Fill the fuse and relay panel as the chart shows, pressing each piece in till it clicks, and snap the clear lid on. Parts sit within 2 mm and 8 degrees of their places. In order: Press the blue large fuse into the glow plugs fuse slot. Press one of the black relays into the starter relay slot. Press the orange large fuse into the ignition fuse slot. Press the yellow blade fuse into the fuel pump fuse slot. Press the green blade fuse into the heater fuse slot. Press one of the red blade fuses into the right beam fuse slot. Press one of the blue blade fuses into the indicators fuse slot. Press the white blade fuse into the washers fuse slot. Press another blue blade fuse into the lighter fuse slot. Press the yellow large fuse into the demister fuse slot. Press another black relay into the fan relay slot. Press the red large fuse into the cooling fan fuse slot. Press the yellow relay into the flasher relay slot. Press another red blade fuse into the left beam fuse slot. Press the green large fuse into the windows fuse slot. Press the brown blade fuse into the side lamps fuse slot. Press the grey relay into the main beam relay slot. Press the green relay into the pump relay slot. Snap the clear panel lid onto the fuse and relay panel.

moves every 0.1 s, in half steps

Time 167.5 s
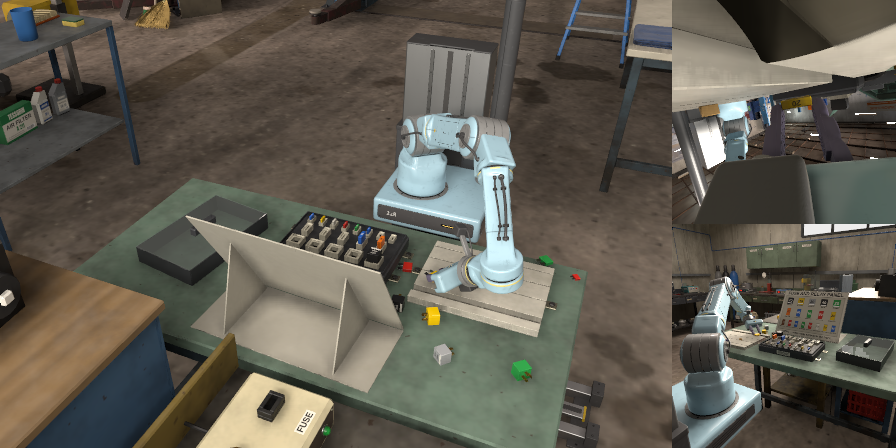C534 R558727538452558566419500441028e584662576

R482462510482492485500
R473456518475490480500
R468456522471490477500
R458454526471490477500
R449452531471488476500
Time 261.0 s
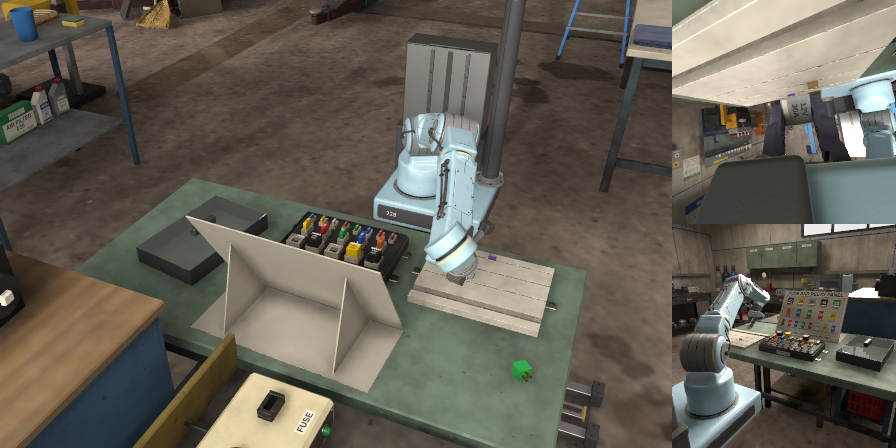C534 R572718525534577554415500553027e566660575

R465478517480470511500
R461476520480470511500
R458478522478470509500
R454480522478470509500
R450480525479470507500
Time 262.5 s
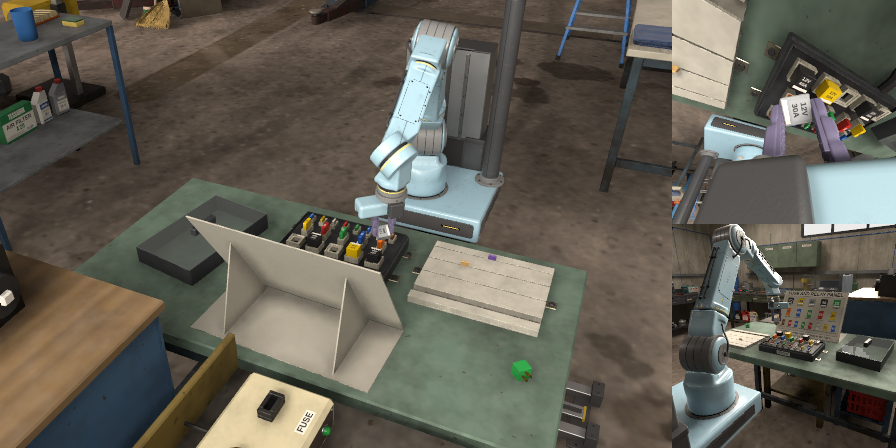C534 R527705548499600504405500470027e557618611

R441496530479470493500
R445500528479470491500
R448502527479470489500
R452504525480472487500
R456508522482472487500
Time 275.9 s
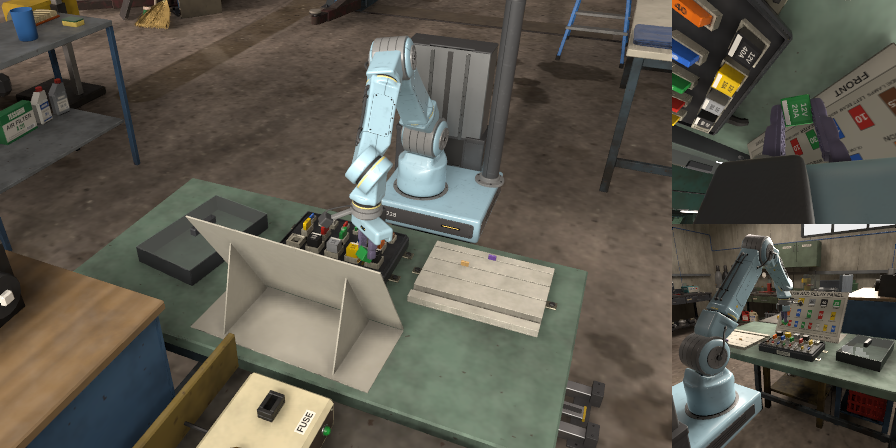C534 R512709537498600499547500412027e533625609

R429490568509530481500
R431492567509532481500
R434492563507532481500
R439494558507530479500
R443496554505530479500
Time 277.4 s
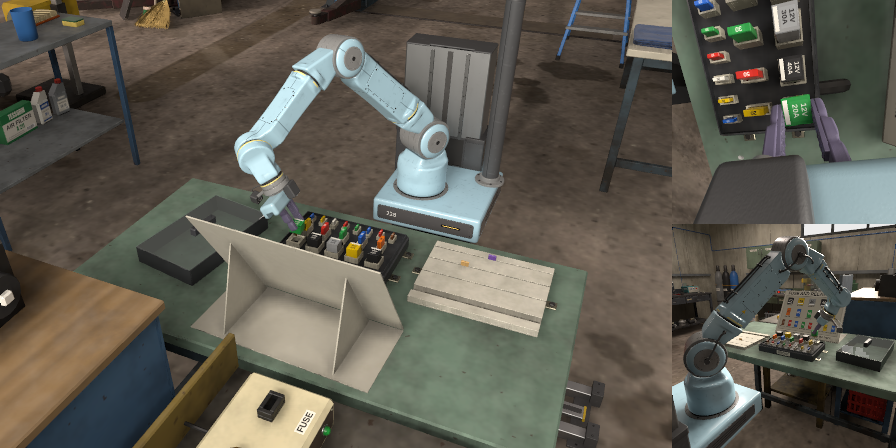C534 R476715572550584481463501407027e502631630

R491514509495514491500
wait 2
R500500500
hold
R500502500
R500508502
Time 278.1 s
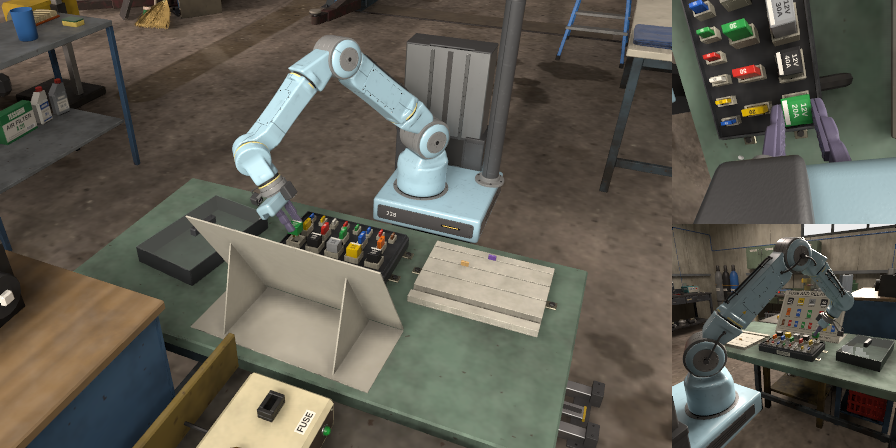C534 R475716572551583477459501409027e500632631

R500516502498500502500
R500516502
R500510500
R500512498
R502516498
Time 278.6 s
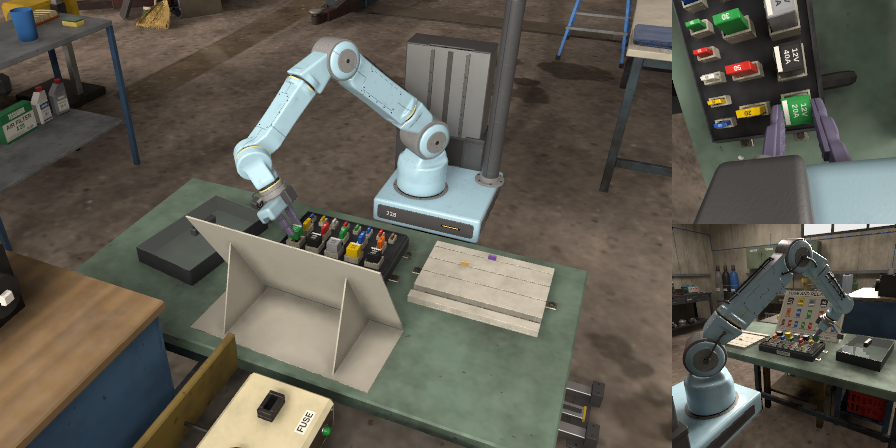C534 R475720573551583477459499409027e499633631

R500520500
R502524500
R502526500
R502526498
R502514500
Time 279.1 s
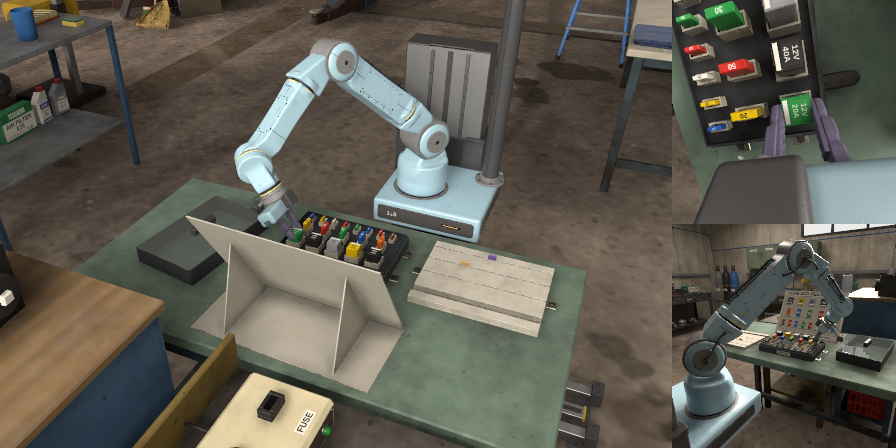C534 R475722573551583476459498409027e498634631

R500508500
R500506500
hold
hold
R500506500502500500510
R500506500502500500509
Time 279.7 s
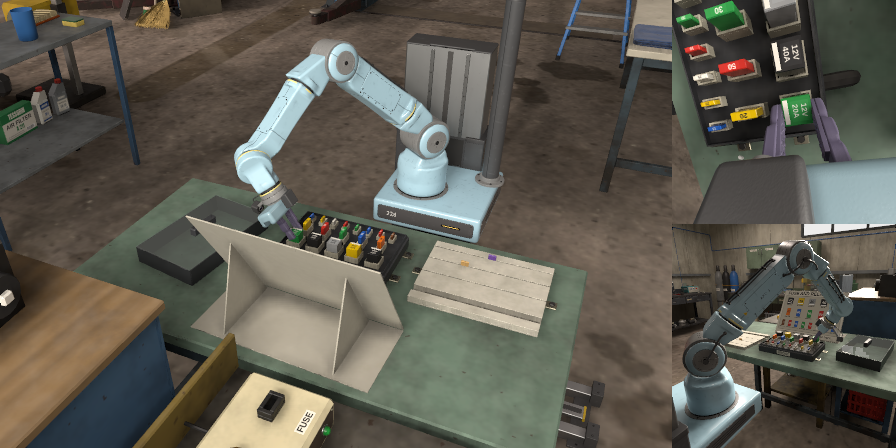C534 R475722573551583476459499409030e498634631

hold
hold
R502498500
R502494500
R502484502
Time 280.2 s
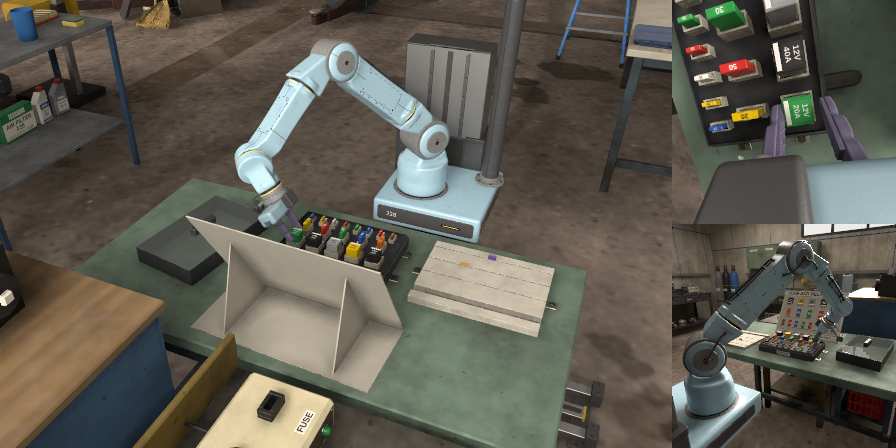C534 R476722573551583477459500409036e498634631

R500468502
R496464501500506502497
R492472501503518507497
R486484502505528507500
R482488501505532509500
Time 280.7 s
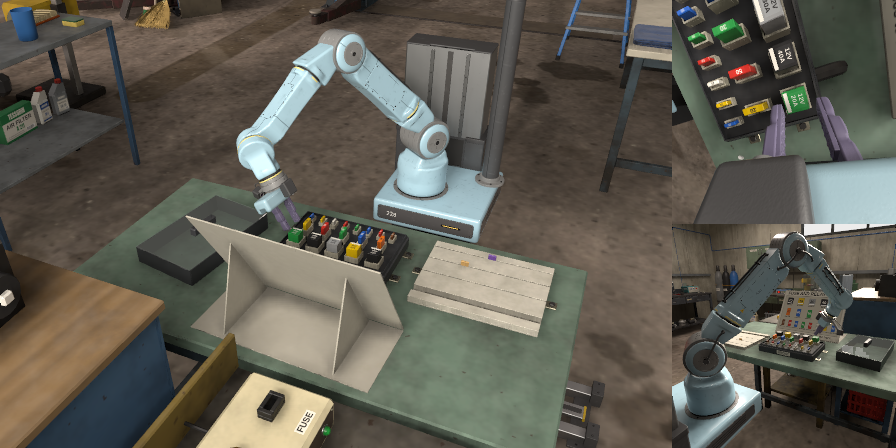C534 R473715573544585472446500416033e503629633

R477490503506534511500
R473490502508534511500
R467492501509534509500
R463492503509534507500
R457492506509534507500
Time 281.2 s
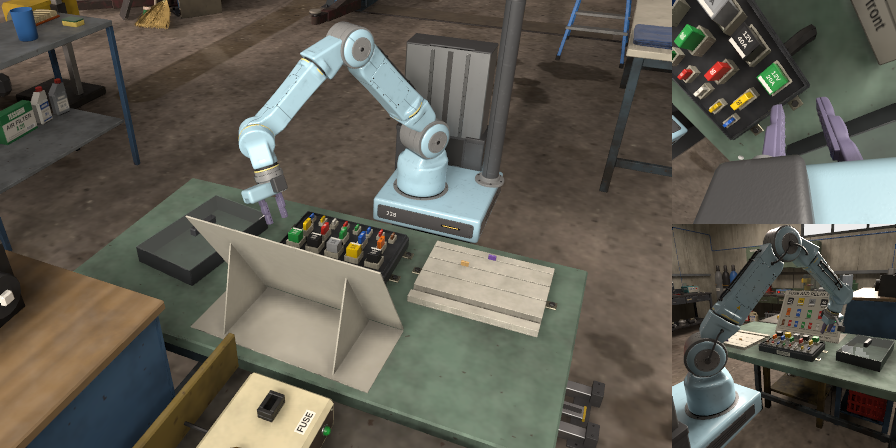C534 R465712574526591467422500438033e508625633

R453494505511534508500
R447498504511536508500
R443498504511536508500
R439498505511534506500
R436498507511534506500
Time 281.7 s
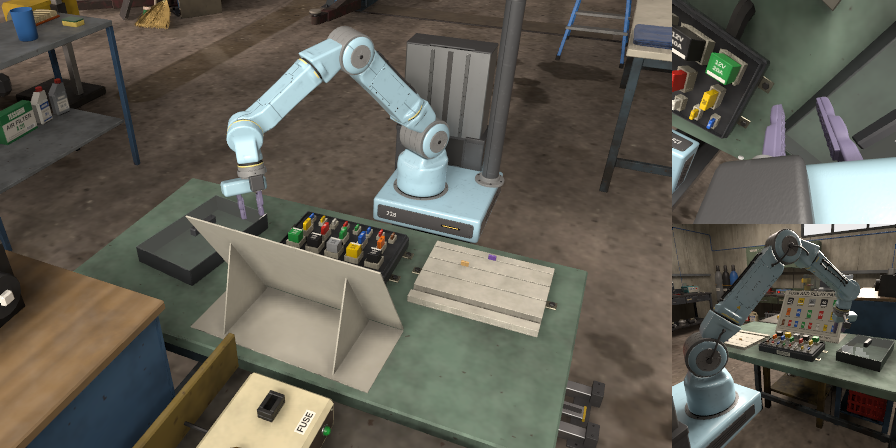C534 R450711576510595471406500467033e508627628

R436500507512534504500e490524470
R437500505512534504500
R439502503512534504500
R443504506512534502500
R447504506512534502500
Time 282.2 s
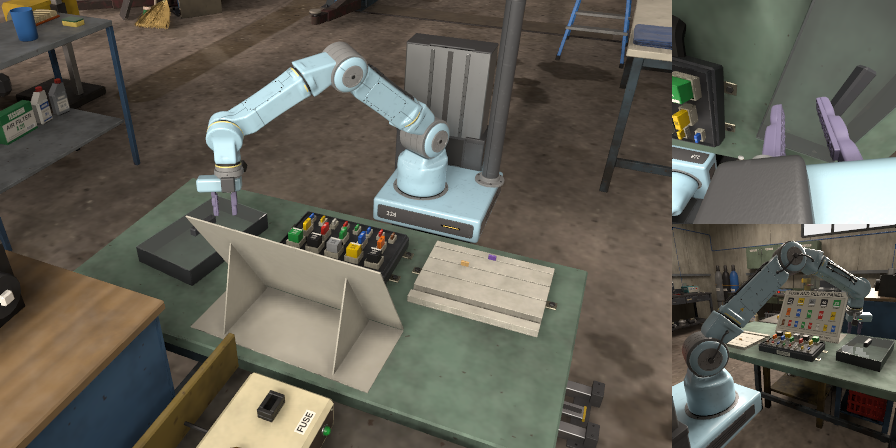C534 R433712577500598480400500498033e504635621

R449506504514534500500
R455506503512536500500
R461508502512534500500
R467506503512534498500
R471508504511534496500
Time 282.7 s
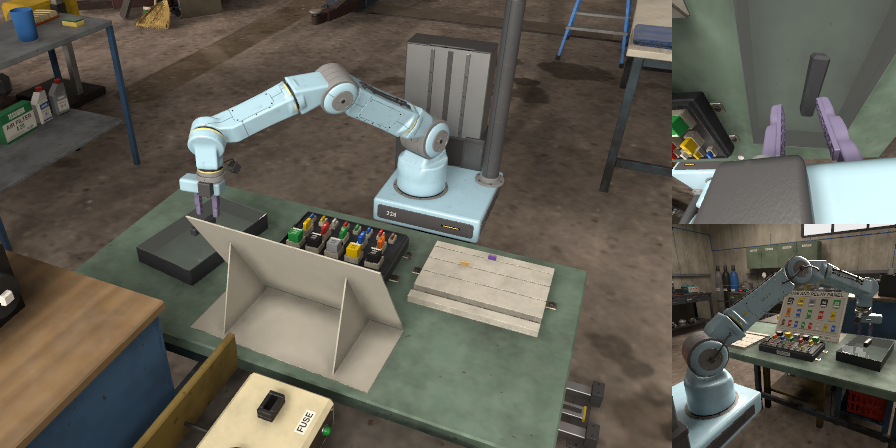C534 R422713578497600492405500531033e498646614

R475510502511536496500
R477510503511536496500
R484508500511528496500
R490504502507518497500
R496502501502510498500
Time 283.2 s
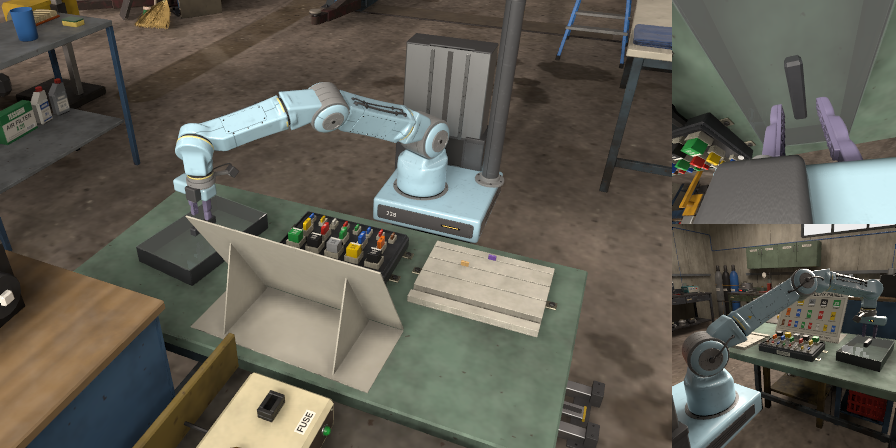C534 R418715579500600500416500554033e493656611

hold
hold
hold
R496512501
R493524503
R495534503
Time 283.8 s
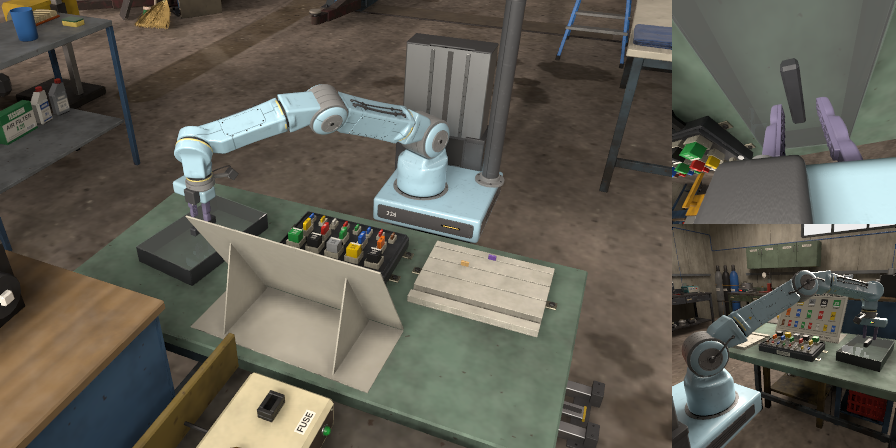C534 R417718579500600500416500554033e492658611

R498534502
R500528498
R500522500
R502514500
hold
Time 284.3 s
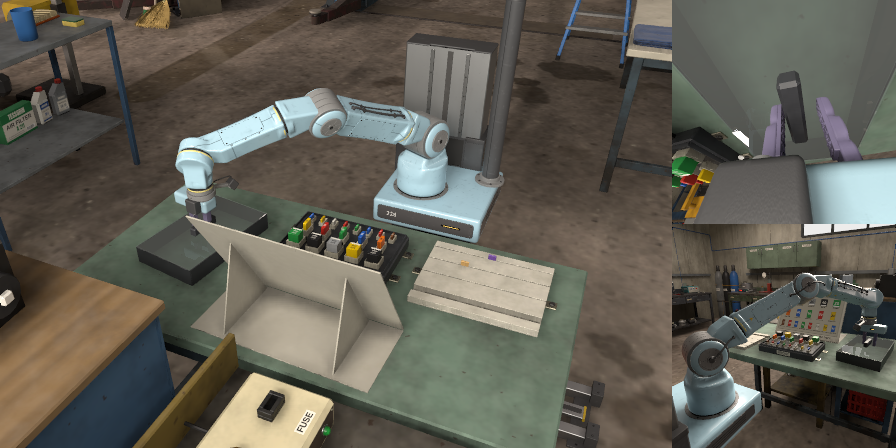C534 R417725579500600500416500555033e491660610

hold
R500500500500500500467
hold
hold
hold
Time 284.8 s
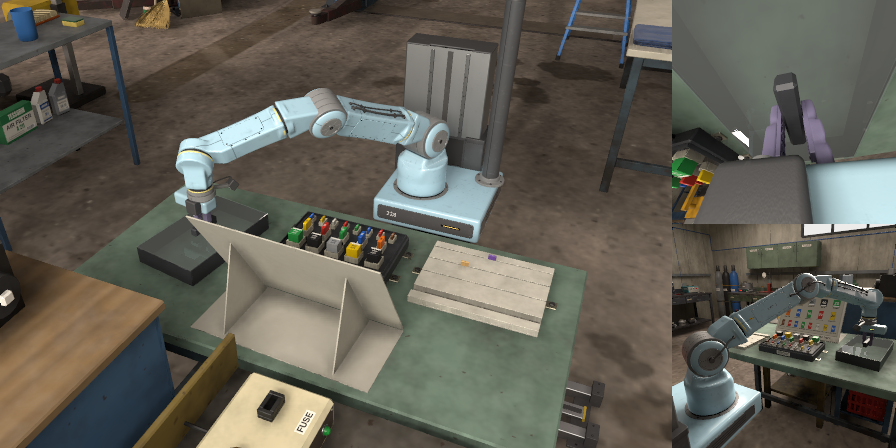C534 R417725579500600500416500554018e491660610

hold
hold
hold
hold
R500486500
R502472498500502500500
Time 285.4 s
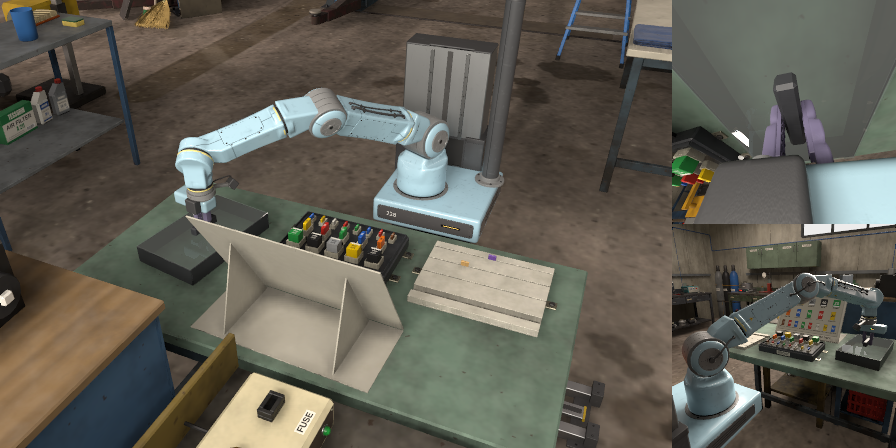C534 R417723579500600500416500555017e491660610

R510454498500512502500
R521444497500522500500
R533434497500530500500
R543432494502536500500
R558430492502538500500e561444485
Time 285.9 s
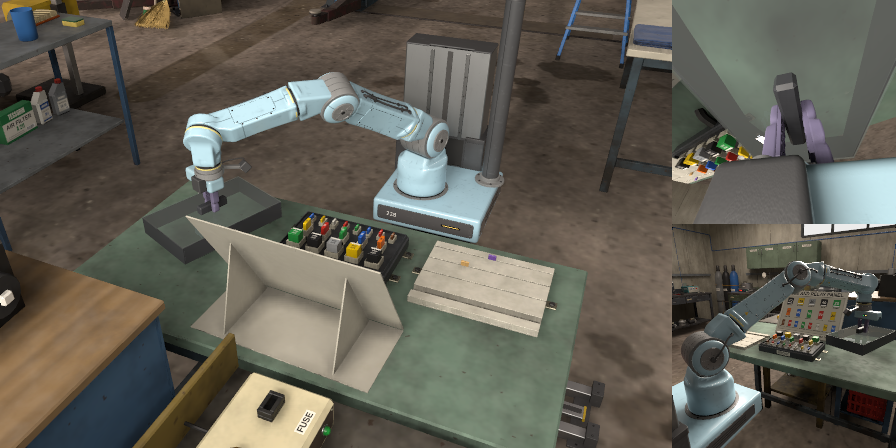C534 R425707578500600501433499574017e499650610

R568434490500536500500
R582446490500536500500
R593460490500534500500
R597476490500532500500
R599486488502532500500
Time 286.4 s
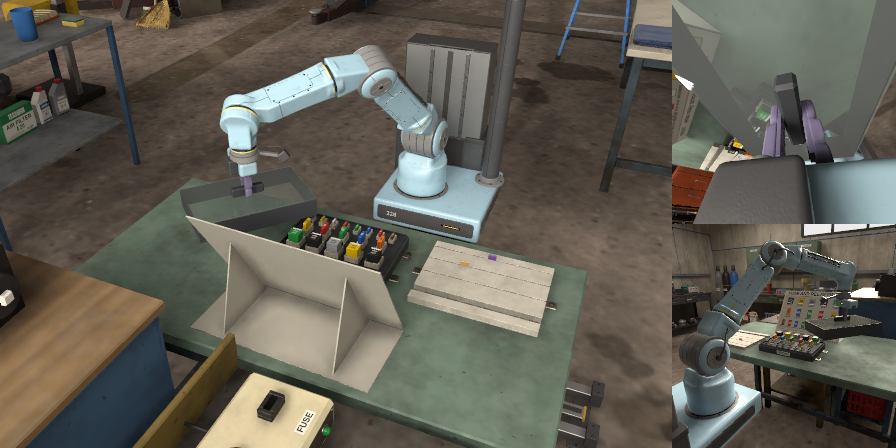C534 R449697575500600500461500592017e520633607

R601492489502530500500
R601498487500530500500
R601502489500530500500e585468501
R601504489502530500500e583474500
R601506487502532500500e580478504
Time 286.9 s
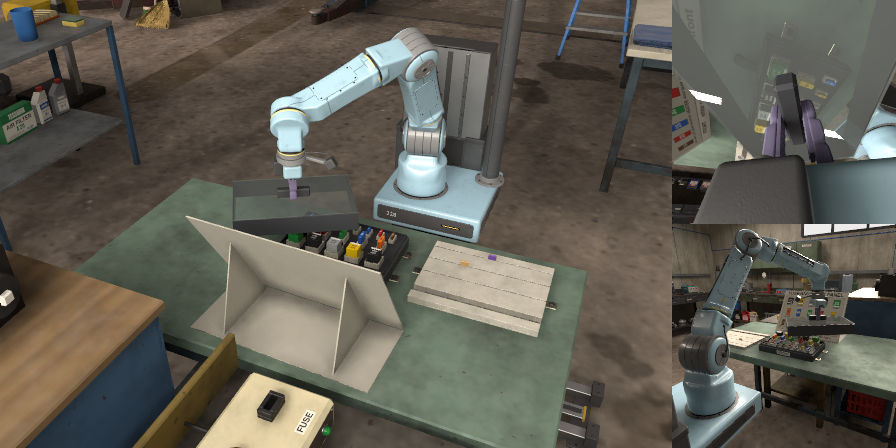C534 R476697572499600500490500599017e544623607

R597508490500534500500e574480507
R588510491500534500500
R578512491500536498500
R562514491500536498500
R552516494500536500500
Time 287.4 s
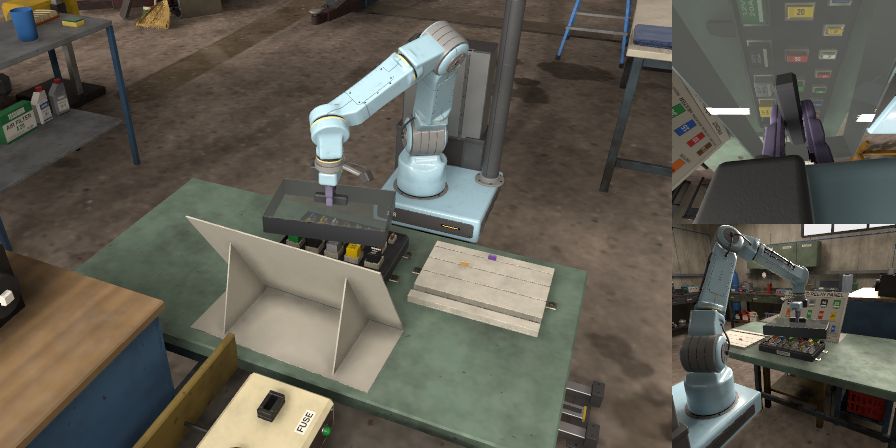C534 R497701569500600500524500597017e561619608

R541516496500534500500
R529516498500528500500
R514528498500516500500
R506540499
R500540500
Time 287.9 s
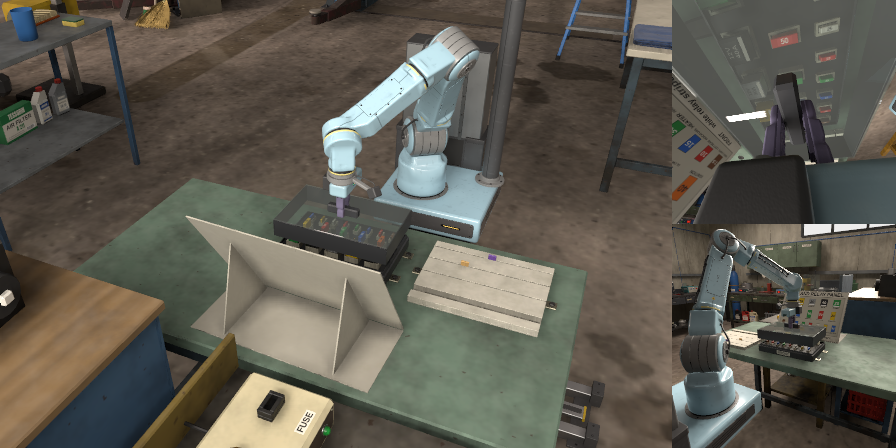C534 R502709569500600500540500591017e566622605

R498528502
R500518502
R500508500
hold
R500498500
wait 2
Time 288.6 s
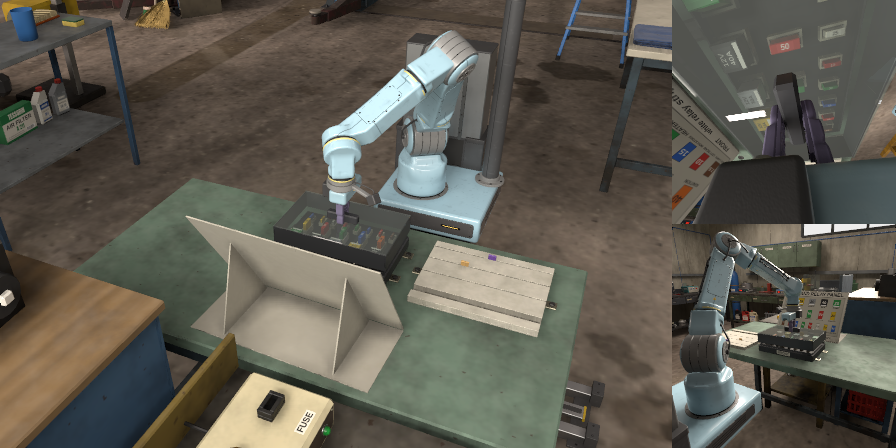C534 R502713569500600500540500592017e566623603

R500506502500502498500
R500514502
R500516502498502498500
R500514500
R500518500
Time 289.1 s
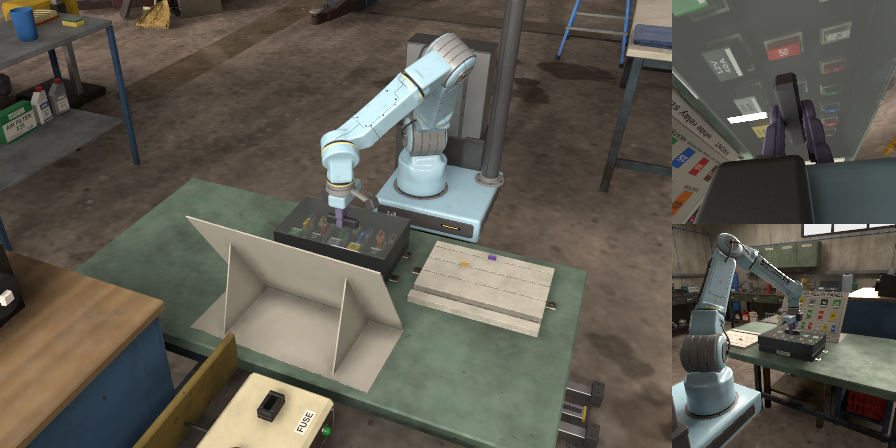C534 R502716569501600499541501591017e564624602

R502522500e502514484
R500524500
R500530502
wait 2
R500520500
R500508500
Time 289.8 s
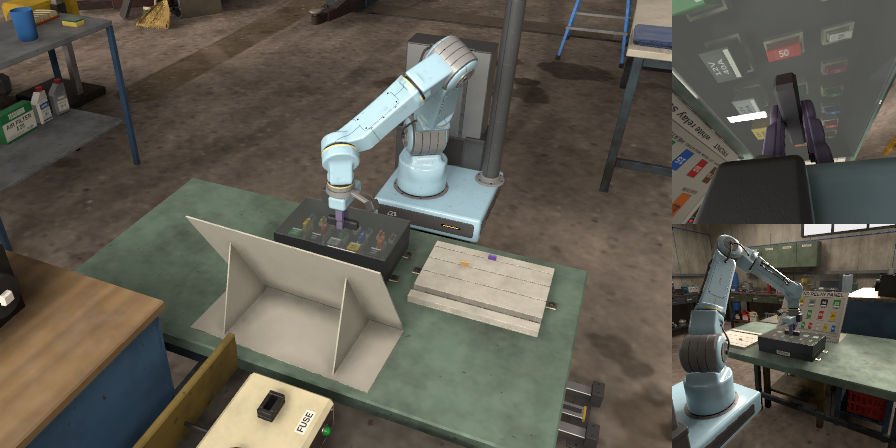C534 R502717569501600499541500591017e565626600

R500502500
R500496500
hold
hold
R500496500500500500516
hold
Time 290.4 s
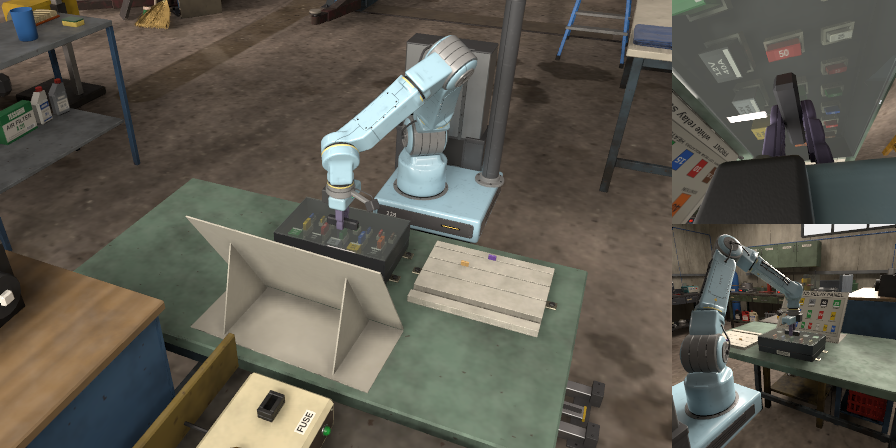C534 R502717569501600499541500591019e565625601

hold
hold
hold
R500494500
R498482498
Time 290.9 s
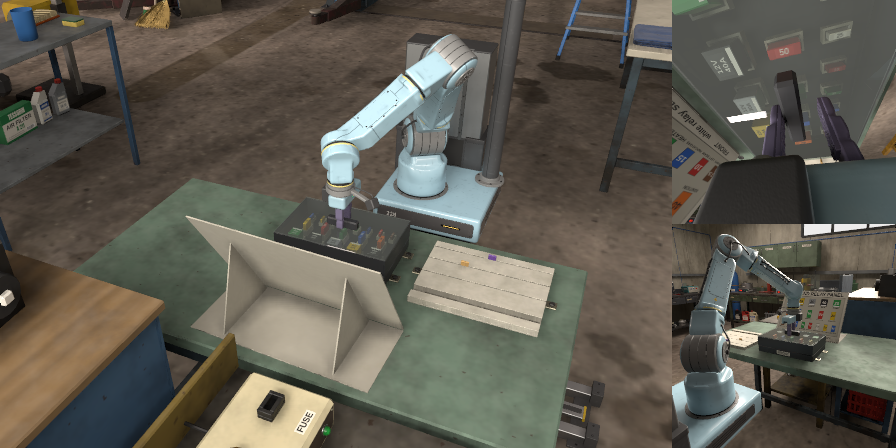C534 R502716569501600499541500591034e565625601

R499462496
R499444496500500500516
R505430507
R509422522500500500525
R515428537
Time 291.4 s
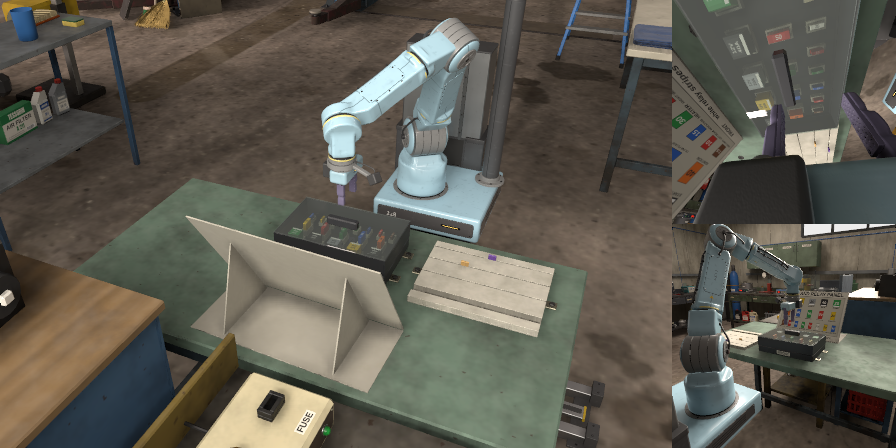C534 R503698572501600499541501591060e567618610

R518442543
R517464537
R513482524
R506494513
hold
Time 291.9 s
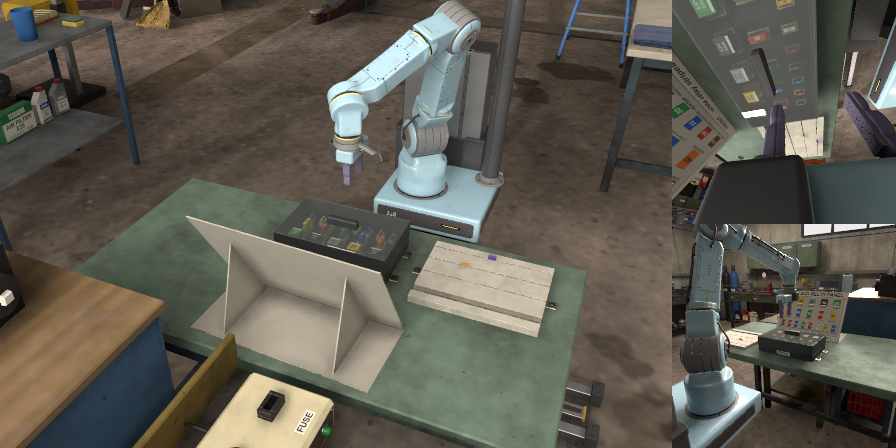C534 R506691579501600499541501591060e569611622

hold
hold
hold
hold
hold
